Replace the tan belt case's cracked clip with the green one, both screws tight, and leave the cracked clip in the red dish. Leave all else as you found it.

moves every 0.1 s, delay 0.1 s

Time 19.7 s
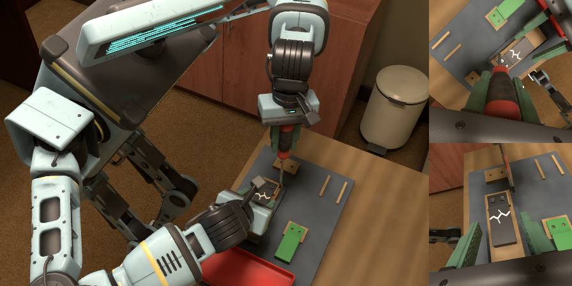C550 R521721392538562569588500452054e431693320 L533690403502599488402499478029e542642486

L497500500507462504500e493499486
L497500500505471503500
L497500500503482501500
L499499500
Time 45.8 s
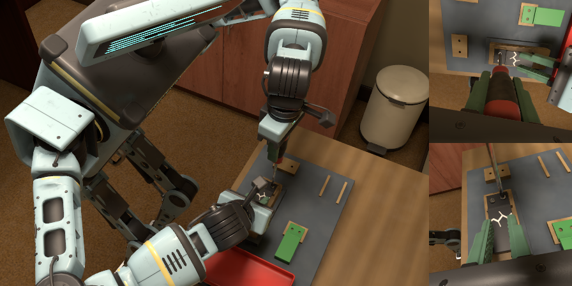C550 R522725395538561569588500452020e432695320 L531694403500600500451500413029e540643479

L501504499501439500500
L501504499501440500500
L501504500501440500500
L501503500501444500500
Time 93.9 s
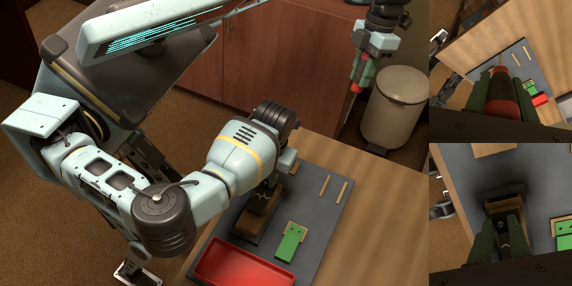C550 R526726405500600500588500452020e476667347 L581685448484594471528476407029e554659528

hold
hold
hold
R500500500500500500480
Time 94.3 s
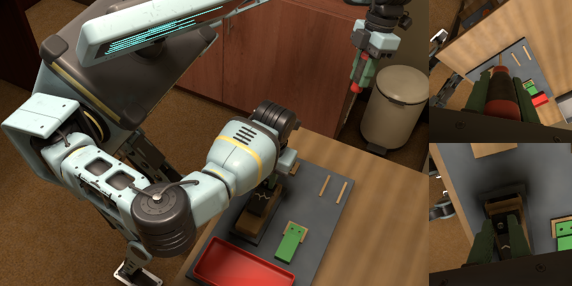C550 R526727405500600500588500452020e476667347 L581685448484594470528476407029e554659528

hold
hold
hold
hold
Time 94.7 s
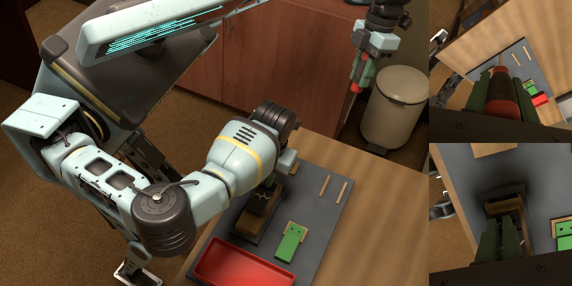C550 R526727405500600500588500452007e476667347 L581685448484594471528476407029e554659528

hold
R500499500
R500497500
R500494500
R500493501
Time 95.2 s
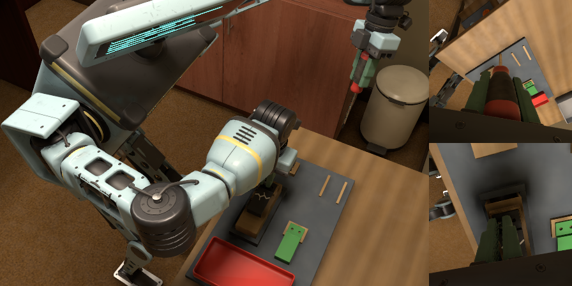C550 R526726405500600500588500452007e476667347 L581685448484594471528476407029e554659528

R502493504
R505495509
R509497518
R513500526
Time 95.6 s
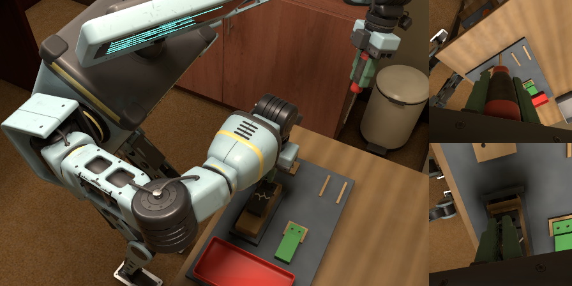C550 R527723407500600500587500452007e477666348 L581685448484594471528476407029e554659528

R515506528
R516511527
R515515526
R514516525
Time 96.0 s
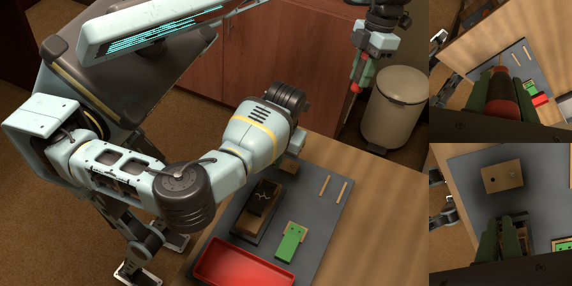C550 R533726419499600500588500452007e485667359 L581685448484594471529476407029e554659528

R511515521
R508513515 L500499500499500500500
R504509508
R501505503
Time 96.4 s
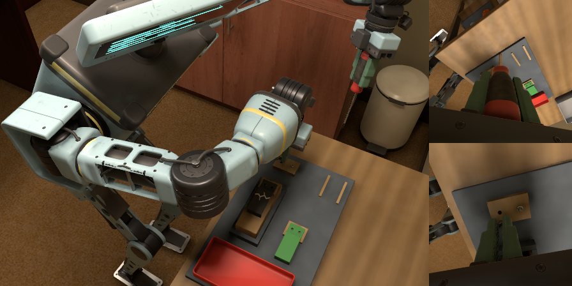C550 R538732428500600500588500452007e491671367 L581685448484594470528475407029e554659528

hold
R500500500
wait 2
R500500500
R501501501
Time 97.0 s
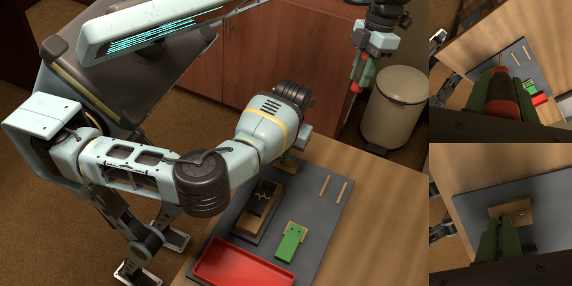C550 R538733429500600500588500452007e491672368 L581685448484594470528475407029e554659528

R501503501
R501504501 L500500500
R500503501
R500502501
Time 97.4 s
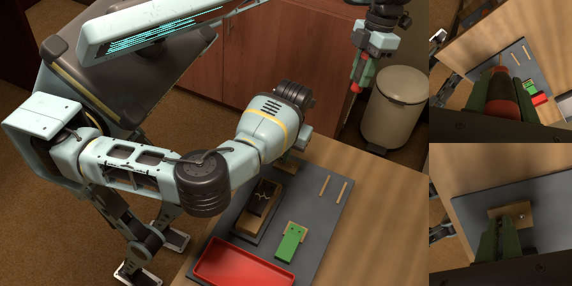C550 R538734429500600500588500452007e491672368 L581685448484594470528475407029e554659528

R500502500
R500502500
hold
hold
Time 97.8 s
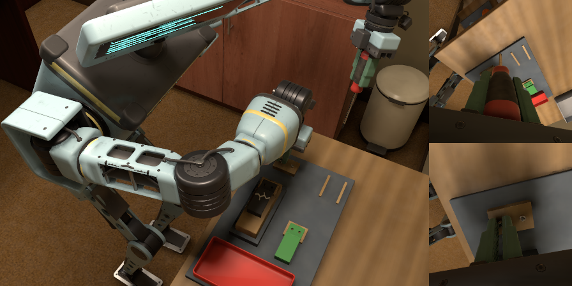C550 R538735429500600500588500452007e491673368 L581685448484594470528475407029e554659528

hold
R500501500
R500502500
R500503500
R500503500
R500503500
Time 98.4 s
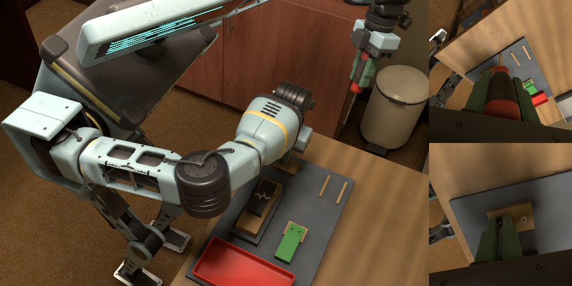C550 R538736429500600500588500452007e492673368 L581685448484594470528475407029e554659528

R500503500
hold
hold
R500501500500500500513
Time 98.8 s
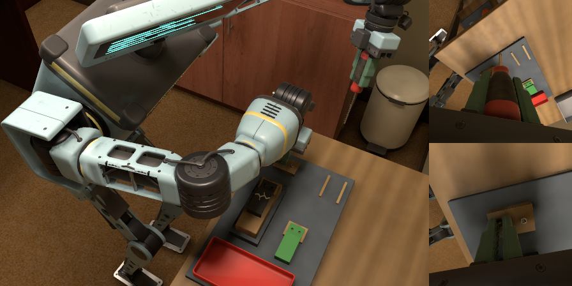C550 R538737429500600500588500452007e492674368 L581685448484594470528475407029e554659528

hold
hold
hold
R500499500
R500495500
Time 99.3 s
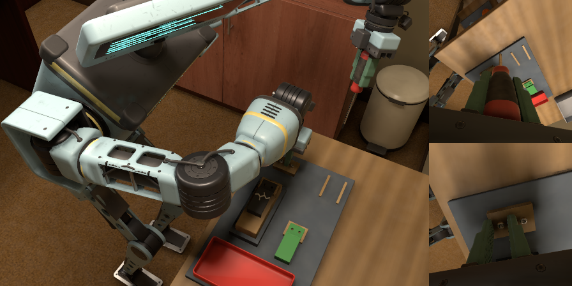C550 R538737429500600500588500452020e492674368 L581685448484594470528475407029e554659528

R500492500
R500492500
R500494500
hold
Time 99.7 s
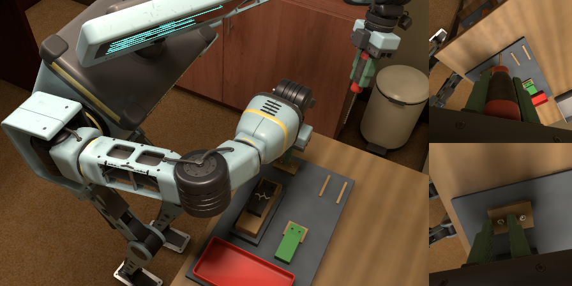C550 R538734429500600500588500452020e491672368 L581685448484594470528475407029e554659528

R500499500
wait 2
R498496495500500500534
R496490488
R493483479e488488482
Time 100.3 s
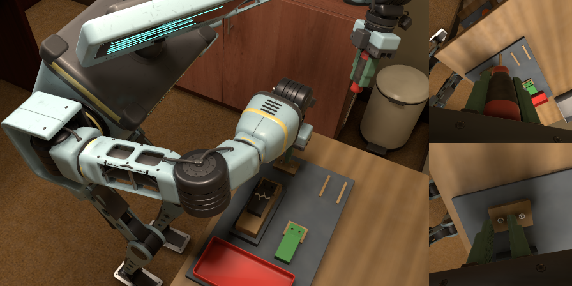C550 R538733428500600500588500452024e491672368 L581685448484594470528475407029e554659528

R490479473e483486476
R487480469e481488474
R485484467500499500500
R483490465
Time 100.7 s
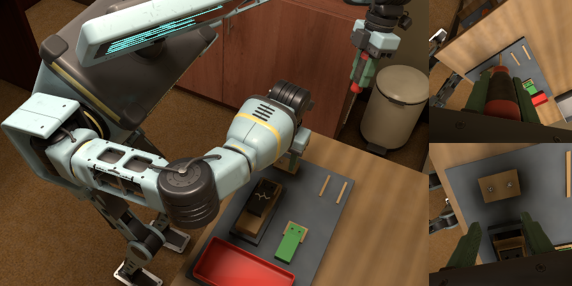C550 R534725417500600500588500452054e484667358 L581685448484594470528475407029e554659528

R481496464
R482501465
R484504470
R488508479
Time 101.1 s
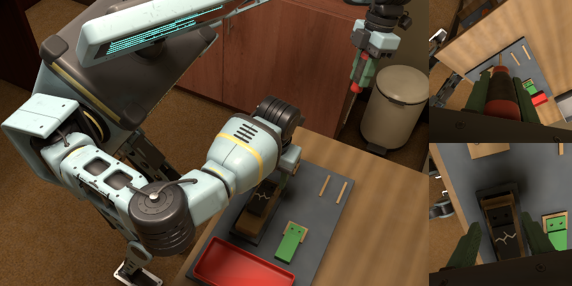C550 R527722402500600500588500452054e474666345 L581685448484594470528475407029e554659528

R493510488
R498511495
R500510499
R500507501
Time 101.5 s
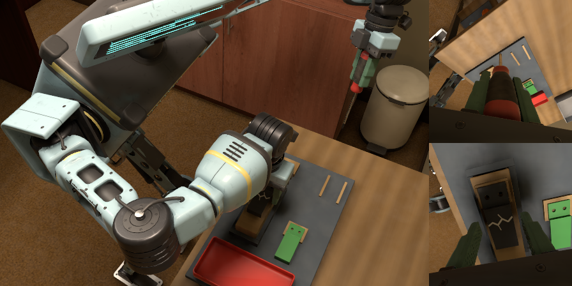C550 R523726396500600500588500452054e469669340 L581685448484594470528475407029e554659528

R500504500
R500502500e500496501
Re500496501
hold
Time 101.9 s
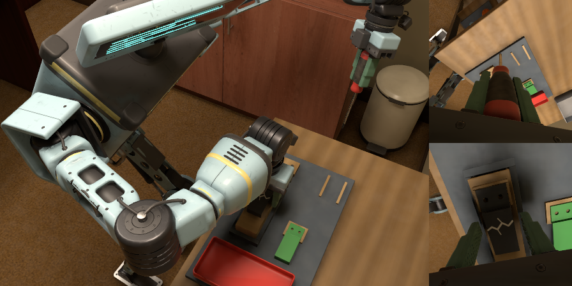C550 R523729396500600500588500452054e470669340 L581685448484594470528475407029e554659528

hold
R500500500500500500460
R500500500500500500460
R499500500500500500460
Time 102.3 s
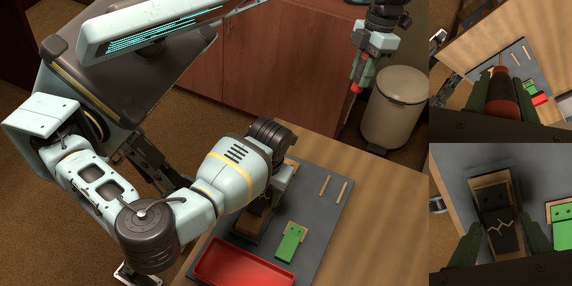C550 R523729396500600500588500452046e470669340 L581685448484594470528475407029e554659528

R500500500500500500490
R500500500500500500490
R500500501500500500490
hold
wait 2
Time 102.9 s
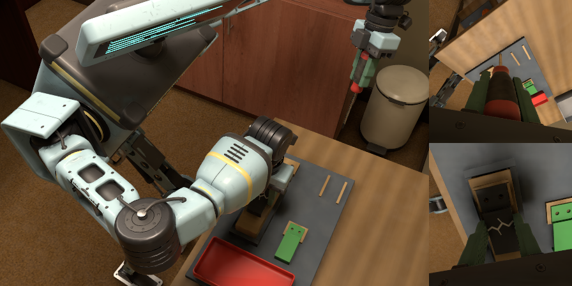C550 R523729396500600500588500452035e470669340 L581685448484594470528475407029e554659528

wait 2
R500497500
R500494500
R500490499
R499488497500498500500
R497489491500491500500
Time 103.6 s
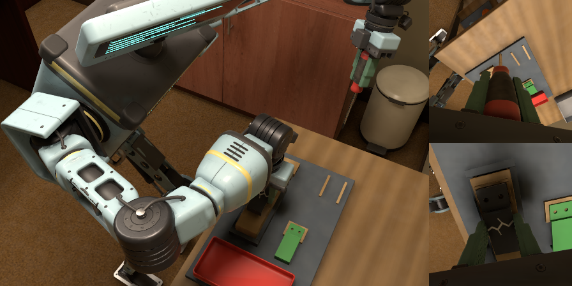C550 R523726396500600500588500452035e469668340 L581685448484594470528475407029e554659528

R495492484499483500500
R493495476498474499500
R492498470498468499500
R491499467498465500500
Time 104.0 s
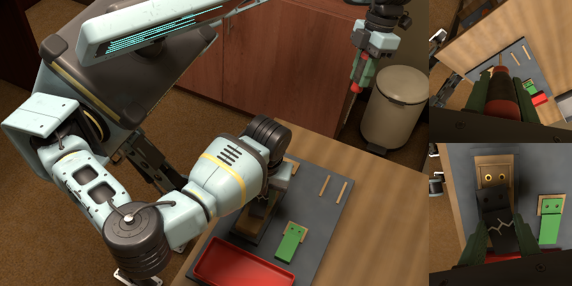C550 R521722389501600499597499476035e465668337 L581685448484594470528475407029e554659528

R491499467497464500500e477503485
R491500467497463499500e475504485
R490500467498463499500e475506486
R490503466498464500500e474508486
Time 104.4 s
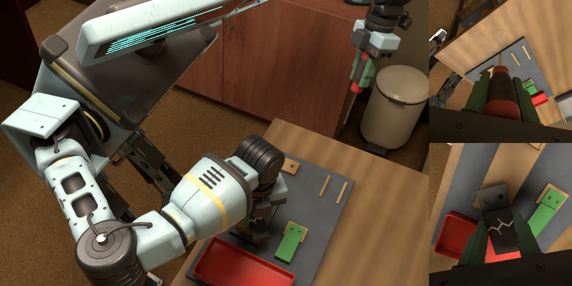C550 R518722377502600497598499522035e455670330 L581685448484594470528475407029e554659528

R491506466498466500500e476509488
R491512467498469500500e476510489
R491515469498472499500
R493515474498477499500
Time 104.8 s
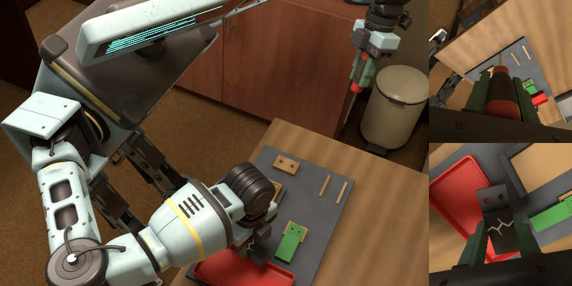C550 R513725361504600497569499572035e444674324 L581685448484594470528475407029e554659528

R495510481498483500500
R497506490499491500500
R499502497
hold
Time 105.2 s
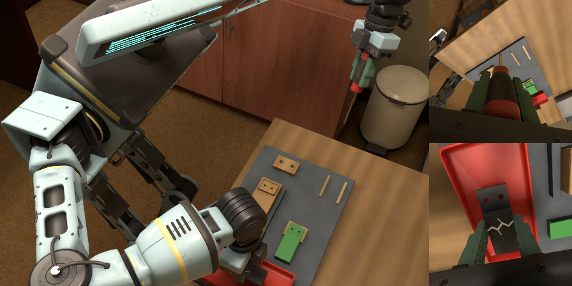C550 R511730352506600497548500588035e438677322 L581685448484594470528475407029e554659528

hold
hold
R501504500500499500500
R502508500
R503513500
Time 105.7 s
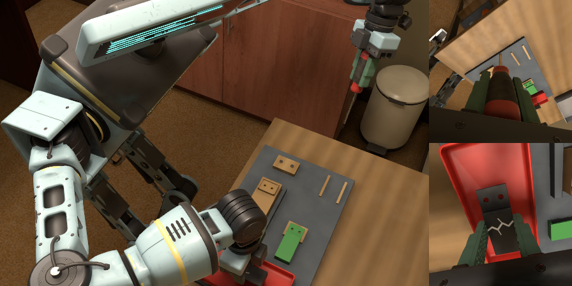C550 R511731352506600497547500588035e438678322 L581685448484594470528475407029e554659528

R502515500
R501514500
R500510500
R500505500
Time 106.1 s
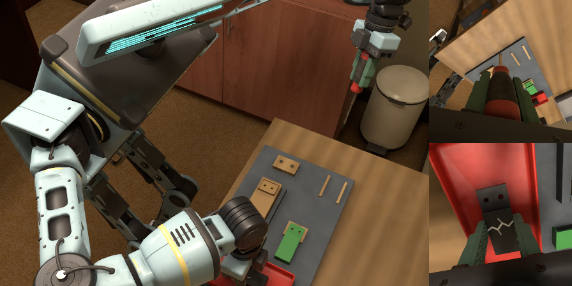C550 R512737352506600497547500588035e438680322 L581685448484594470528475407029e554659528

R500502500
R500501500
hold
hold
R500500500500500500519
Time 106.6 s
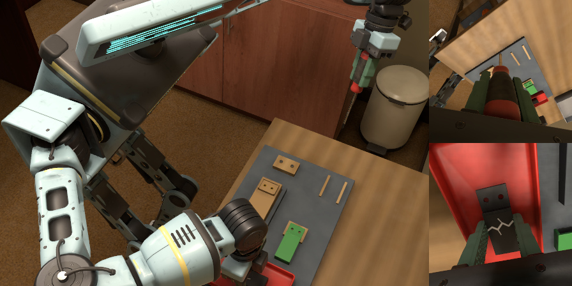C550 R512738352506600497547500588035e438681322 L581685448484594470528475407029e554659528

hold
hold
hold
hold
R500497500
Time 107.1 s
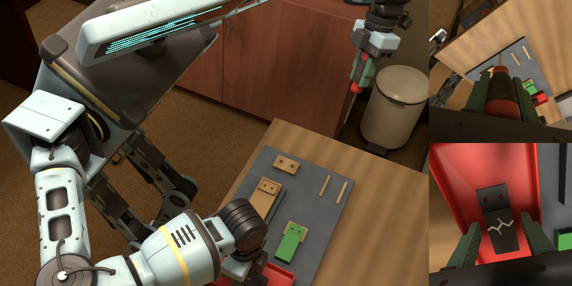C550 R512738352506600497547500588054e439681322 L581685448484594470528475407029e554659528

R500492500
R500487500
R501484501500503500500
R505485505500509500500
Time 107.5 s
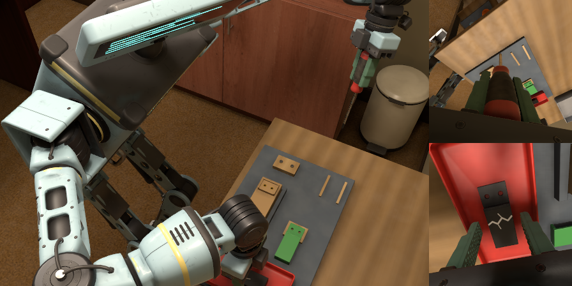C550 R512734352506600497548500588054e438680322 L581685448484594470528475407029e554659528

R510488508501517500500e514491504
R515494512502525501500e520492507
R519498514502532501500e524495509
R521500516502535501500e526497510
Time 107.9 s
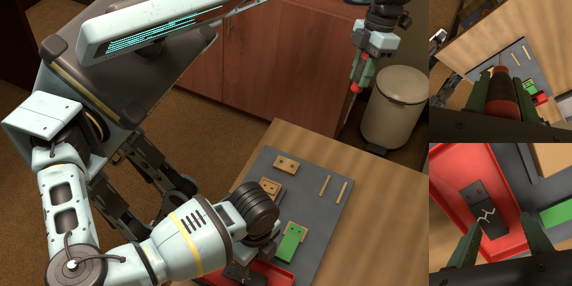C550 R517729356504600497572499569054e444677324 L581685448484594470528475407029e554659528

R521501517502536500500e525498510
R521501517502536500500e524498511
R521500516502536501500e524498512
R521500516502536501500e523498513
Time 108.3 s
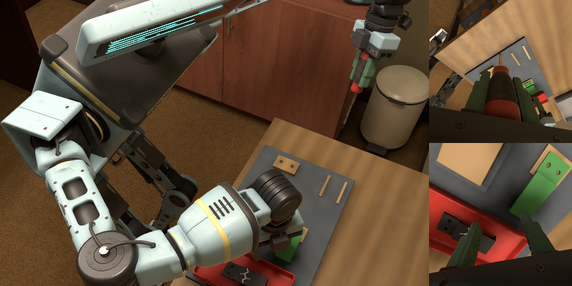C550 R526730363502600497598499522054e455676329 L581685448484594470528475407029e554659528

R520501517502536500500e522498513
R519501516502534500500e521499514
R518500514502531500500e518499513
R514501511501523500500e513499510
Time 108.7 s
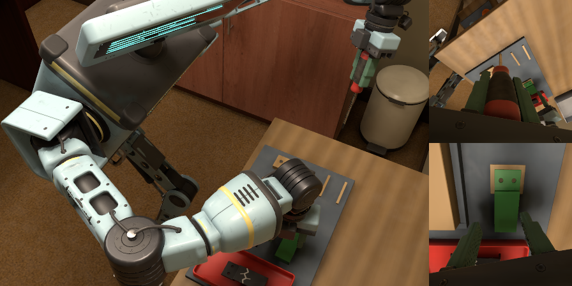C550 R535730370500600499595500470054e465675335 L581685448484594470528475407029e554659528

R509500507501515500500
R504500503501508500500
hold
hold
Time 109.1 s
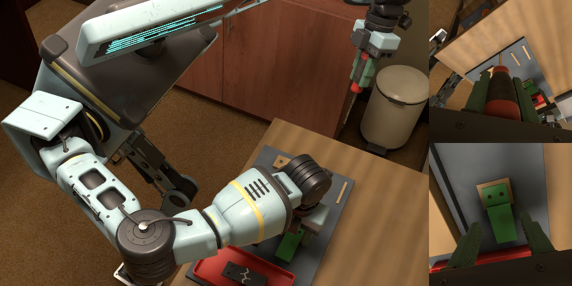C550 R538730373500600500587501451054e469675338 L581685448484594470528475407029e554659528

hold
R500504500
R501508501
R501512501
R501514500
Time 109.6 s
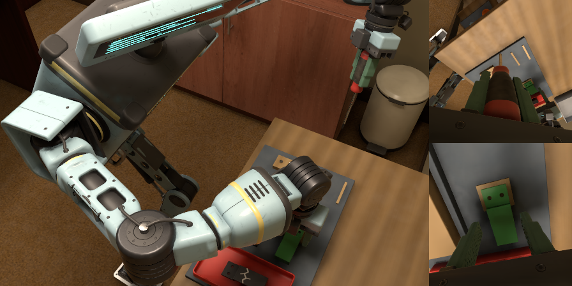C550 R539732373500600501587500452054e469675338 L581685448484594470528475407029e554659528

R500513500500499500500
R500510500
R500506500
R500503500
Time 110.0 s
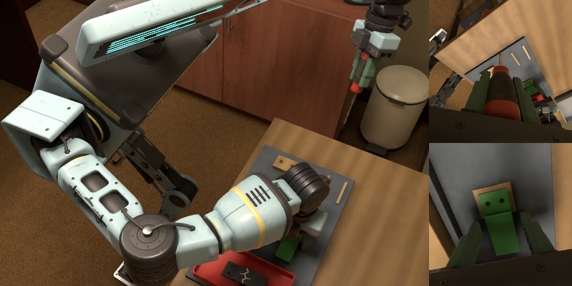C550 R539737373500600501588501452054e470678338 L581685448484594470528475407029e554659528

R500501500
hold
hold
R499500500500500500460
R499500500500500500460
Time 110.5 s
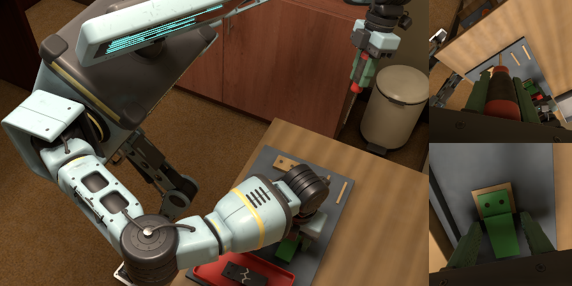C550 R539738373500600501588500452054e470679338 L581685448484594470528475407029e554659528

R500500500500500500460
R500500500500500500464
hold
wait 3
R500496500
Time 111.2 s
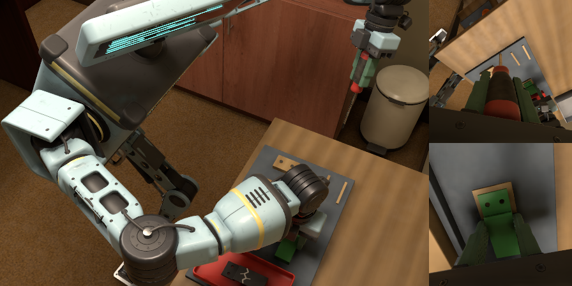C550 R539738373500600501588500452035e470679338 L581685448484594470528475407029e554659528

R500491500
R500485500
R499481501
R497479503
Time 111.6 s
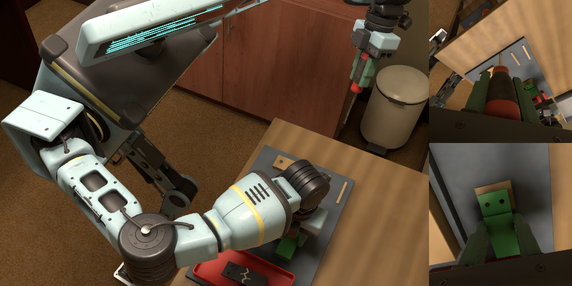C550 R539734373500600501588500452035e469677338 L581685448484594470528475407029e554659528

R494480507
R489484515
R483488522
R480492526500499500500e497490500
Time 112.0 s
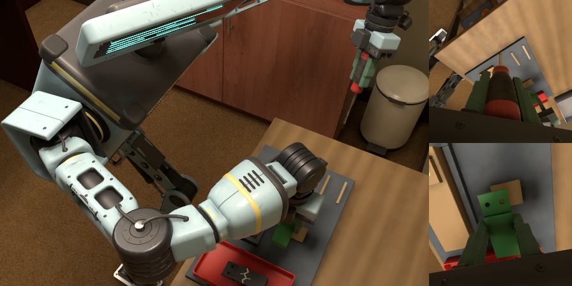C550 R535726378500600500588500452035e468673338 L581685448484594470528475407029e554659528

R479494527
R479497526
R482500522
R486503517
